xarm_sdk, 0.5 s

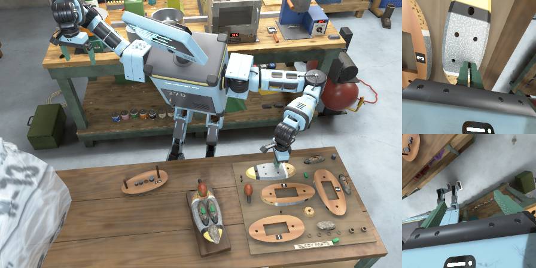R 308 -392 444, 0 0 -100, 0 -100 0, 110. L 319 491 41, 0 0 -100, -93 -36 0, 7. Base. Camera 1264 416 1221, -65 -19 -74, -27 96 -1
right.set_servo_cartesian([307.7, -392.3, 444.3, -180.0, 0.1, 0.1])
right.set_gripper_position(850)
left.set_servo_cartesian([319.1, 490.9, 40.7, -179.8, -0.1, -69.1])
left.set_gripper_position(51)
base.move(0.0, 0.0, 0.0)

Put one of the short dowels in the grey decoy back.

right.set_servo_cartesian([307.8, -392.1, 444.4, -180.0, 0.1, 0.1])
left.set_servo_cartesian([319.0, 490.8, 33.7, -179.9, -0.1, -69.0])
left.set_gripper_position(0)
